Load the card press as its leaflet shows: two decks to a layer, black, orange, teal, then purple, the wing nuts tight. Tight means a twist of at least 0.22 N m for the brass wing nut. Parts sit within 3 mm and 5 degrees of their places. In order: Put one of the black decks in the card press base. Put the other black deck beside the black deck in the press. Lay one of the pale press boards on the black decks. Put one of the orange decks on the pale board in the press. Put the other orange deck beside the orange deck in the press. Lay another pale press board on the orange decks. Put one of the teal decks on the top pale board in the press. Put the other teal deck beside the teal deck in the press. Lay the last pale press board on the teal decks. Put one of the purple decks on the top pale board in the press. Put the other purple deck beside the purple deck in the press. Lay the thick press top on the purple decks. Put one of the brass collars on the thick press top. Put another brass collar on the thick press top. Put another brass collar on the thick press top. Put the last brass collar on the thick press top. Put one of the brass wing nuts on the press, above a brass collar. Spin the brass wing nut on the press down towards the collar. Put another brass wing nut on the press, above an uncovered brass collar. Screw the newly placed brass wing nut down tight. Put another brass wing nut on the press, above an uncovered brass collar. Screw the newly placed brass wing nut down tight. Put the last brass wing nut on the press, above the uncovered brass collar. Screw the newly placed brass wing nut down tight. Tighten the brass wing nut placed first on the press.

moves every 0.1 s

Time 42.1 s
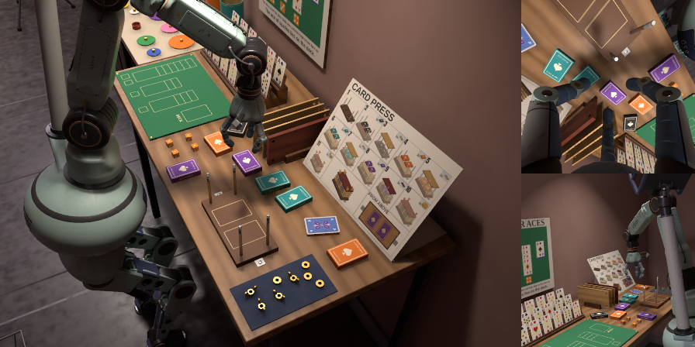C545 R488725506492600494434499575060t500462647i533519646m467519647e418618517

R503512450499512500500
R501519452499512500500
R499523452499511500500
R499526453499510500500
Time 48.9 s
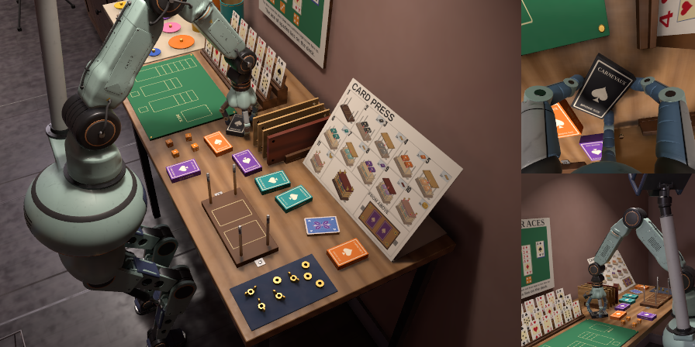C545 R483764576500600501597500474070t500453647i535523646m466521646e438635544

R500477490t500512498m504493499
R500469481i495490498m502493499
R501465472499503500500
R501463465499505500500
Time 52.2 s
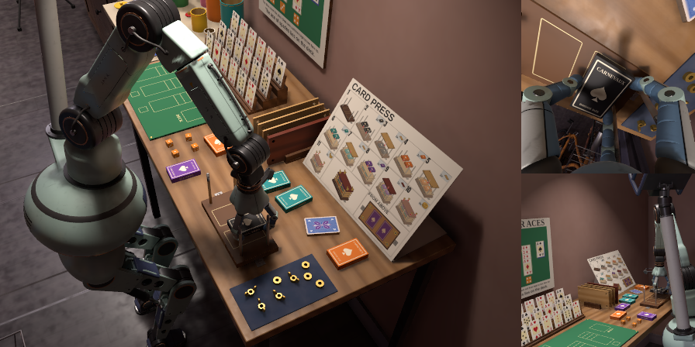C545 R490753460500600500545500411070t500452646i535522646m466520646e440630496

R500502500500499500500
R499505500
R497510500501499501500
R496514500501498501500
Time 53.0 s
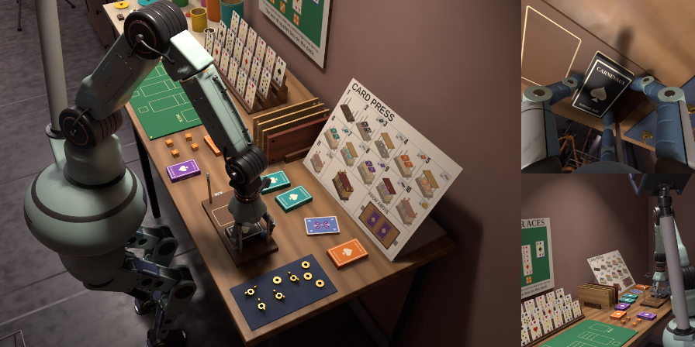C545 R488761460499600501547501412070t500452646i535521646m466520646e443633494

hold
Rm500494500
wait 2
Rt500507500i498495500m500497500
Rt500499500i500499500m500500499
Rt500498500i502501500m498501500
Rt500496500i504502500m496502500
Rt500493500i511505500m489506501
Ri511505500m490506501
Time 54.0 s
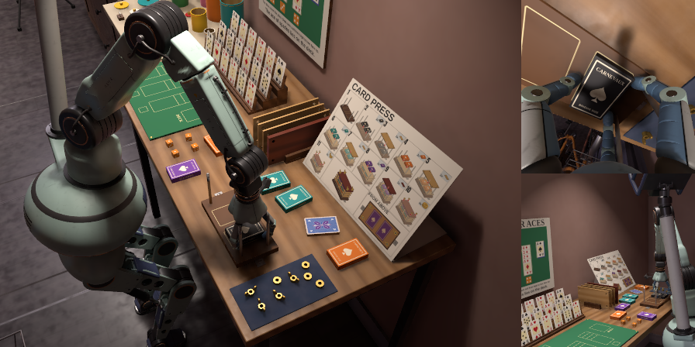C545 R489762460499600501547501412081t500446647i539524647m461523646e444633494

Rt500500499i507503500m493504500
Rt500503500
R500496500i500499500
R500490500
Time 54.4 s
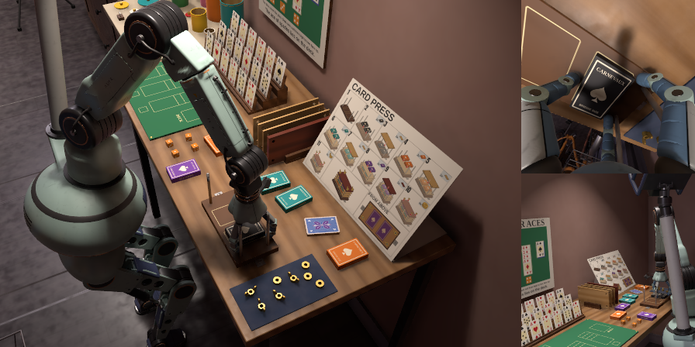C545 R489761460499600501547501412091t500446646i546527647m454527646e443633494

R500478500
R500464500
R499455501
R500451504
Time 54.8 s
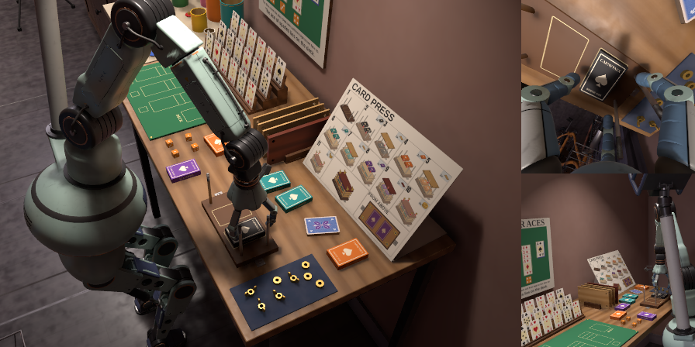C545 R488747460500600501547501412090t500447647i546526647m454527646e436627498

R504457512500499501500
R507469525500498501500
R511482537501494501500
R514492548501487500500
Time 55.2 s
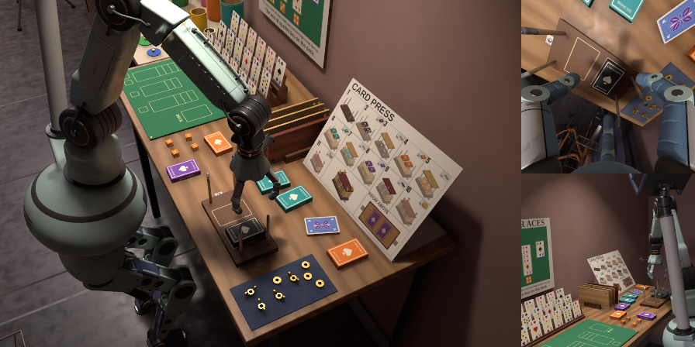C545 R491733470499600501551501414090t500447647i546526647m454527646e428622505

R515498552501479500500
R516500555501471500500
R517500554501466500500
R517500554501464500500
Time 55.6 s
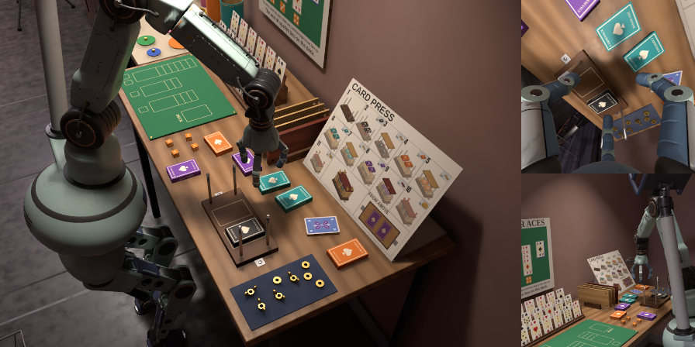C545 R498732494499600500581501441090t500447647i546526647m454527646e428622512

R518500553501464501500
R519500553501464501500
R519500553501463500500
R519500553502464500500
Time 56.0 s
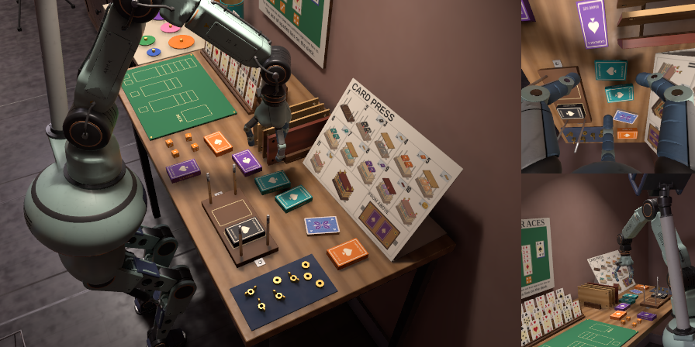C545 R506732517497600499600502492090t500447647i546526647m454527646e433625518

R518501553501464500500
R519501553501464500500
R519500553501464500500
R518500553501464500500
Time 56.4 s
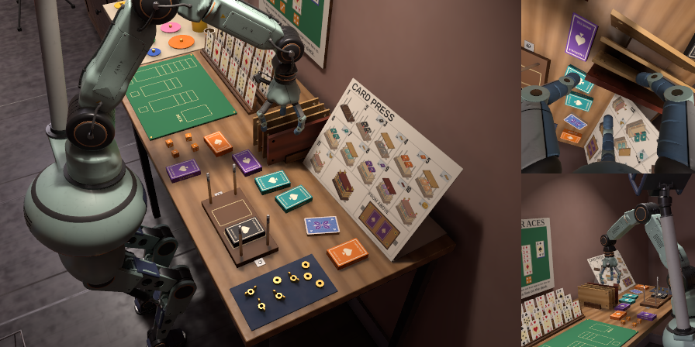C545 R514732540497600498589503545090t500447647i546526647m454527646e440630526

R518500554501464500500
R519501553501464500500
R519502553500464500500
R518503553500464500500
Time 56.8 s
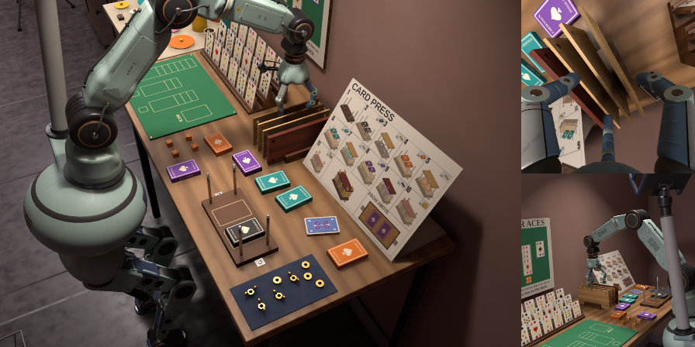C545 R522732563498600496552504585090t500447647i546526647m454527646e447639536

R518503553500464500500
R518502553501464500500
R517504552501464500500
R516507548500465500500
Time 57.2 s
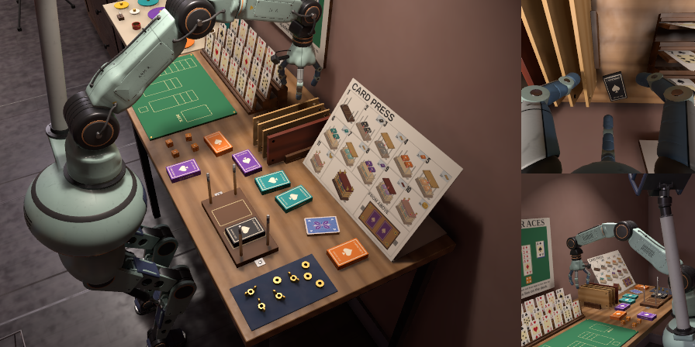C545 R529733587499600495500505600090t500447647i546526647m454527646e455653548

R514515540500464499500
R510527529501464499500
R506537517501467499500
R503544506500471499500
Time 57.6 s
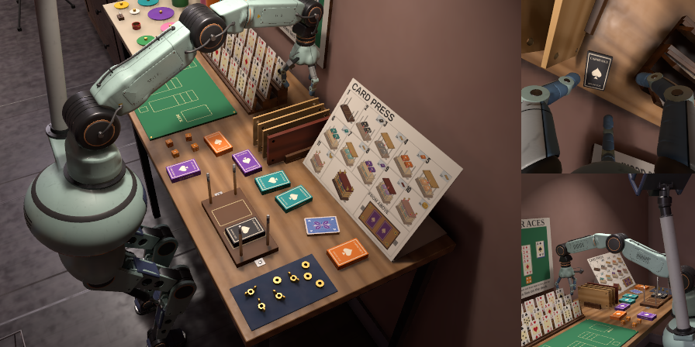C545 R534744600502600495450505586090t500447647i546526647m454527646e460668557

R501540501500478500500
R500527500501487500500
R500515499501494499500
R500505499
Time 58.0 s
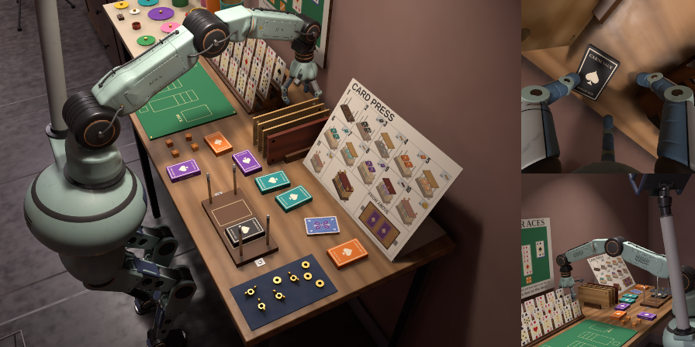C545 R534757600503600496431505572090t500447647i546526647m454527646e461671557

R500501500500500500500
R500500500
hold
hold
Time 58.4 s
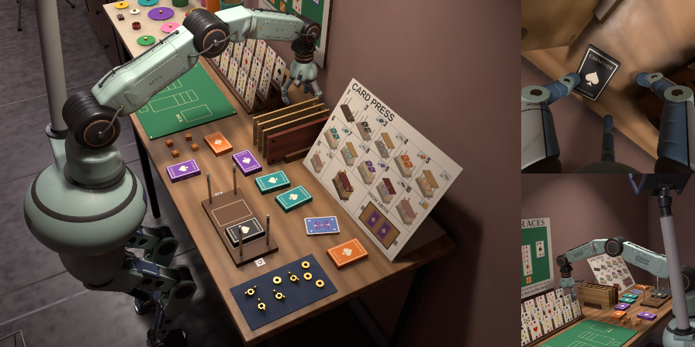C545 R534757600503600496431505572090t500447647i546526647m454527646e461671557

hold
R501500500t500492500i507504500m493504500
R502501500
R503502499
R504503498500501500500m498501500
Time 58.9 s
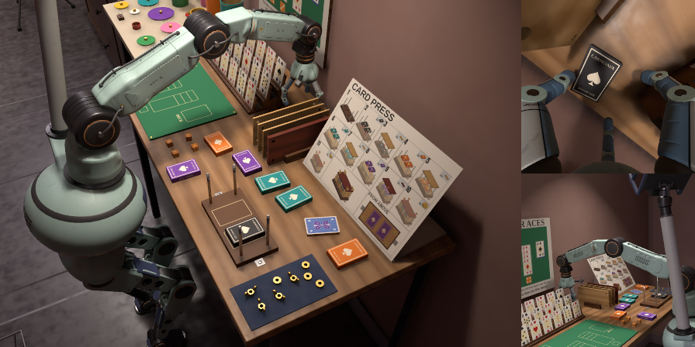C545 R535758600503600496431505572105t500439647i552530647m448530646e462672557

R504505498
R504506498
R504508498
R503511499
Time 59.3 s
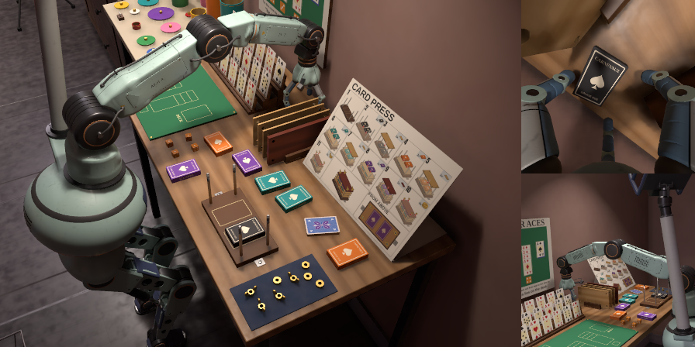C545 R537761599503600496432505573106t500439647i553530647m447530646e463675557

R501513500
R500512500
R500509499
R501506499
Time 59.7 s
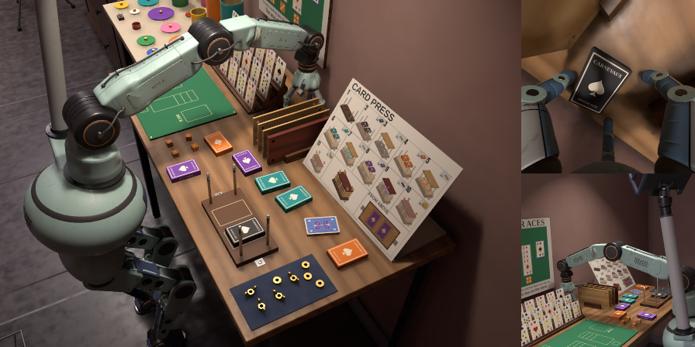C545 R537765599503600496432505573106t500439647i553530647m447530646e464677558

hold
hold
hold
Rt500514500i489494500m511494500
hold
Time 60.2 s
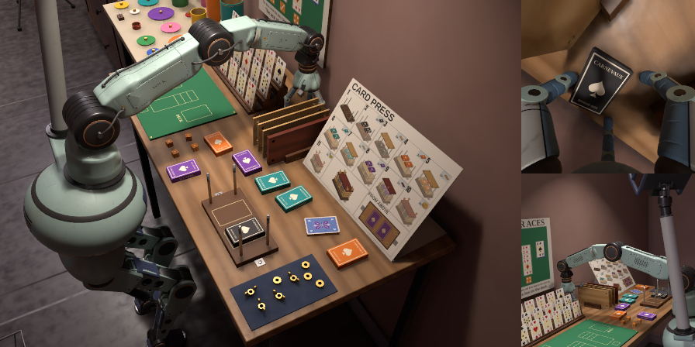C545 R537766599503600496432505573093t500446647i548527647m453527646e464678558

Ri490494500m511494500
Rt500492500i490494500m510494500
Rt500491500i497498500m503498500
Rt500499500i495497500m505497500
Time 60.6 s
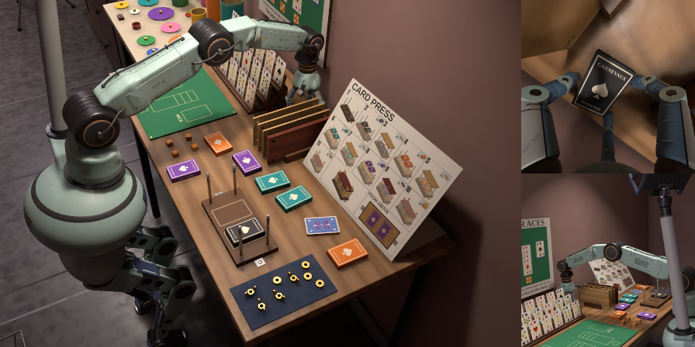C545 R537766599503600496432505573081t500444647i539522647m462522647e464678558

Rt500509499i491495498m509495498
Rt500512499i488493498m511493498
Rt500510499i489494498m511493498
Rt500512499i491493498m509493498
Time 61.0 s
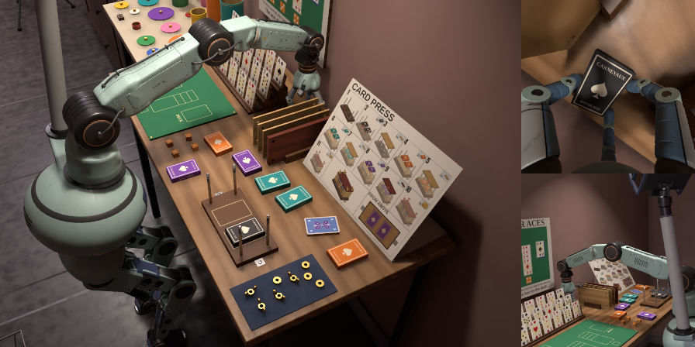C545 R537766599503600496432505573065t500449646i530519646m470519645e464678558

Rt500513498i494493498
Rt500512499i493494498m507493498
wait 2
R500493500
R500484500500502500500
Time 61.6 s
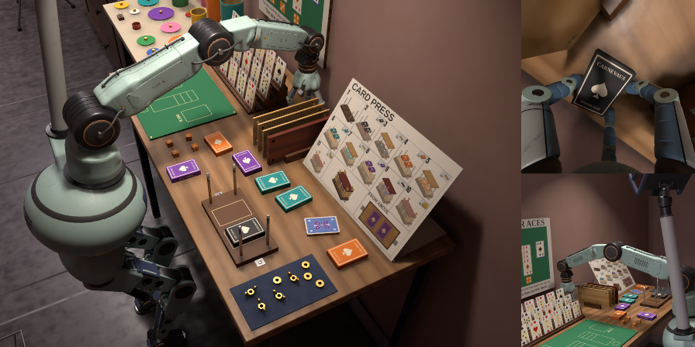C545 R537765599503600496432505573062t500450646i527520645m472519645e464677558

R499470500500507500500
R499458500500514500500i496493498
R500449500499523500500
R499446499499530500500
